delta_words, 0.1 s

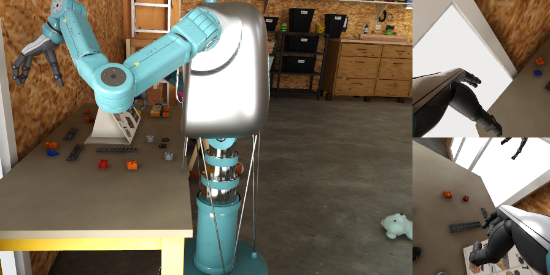R -267 359 1403, 0 100 0, -68 0 -73, 23, tips 16 21 107, 16 75 112, 6 43 73. L -467 182 1015, 0 100 0, 100 0 -9, 96, tips 15 12 123, 21 -106 124, 4 -106 125. Base. Camera 1223, 1 31 95, 100 -5 0

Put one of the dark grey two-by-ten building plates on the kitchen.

R left 36 up 1 near 38 cw 8 open 3t501497500i500505498m500500501 L right 0 tipaway 0 B500500500
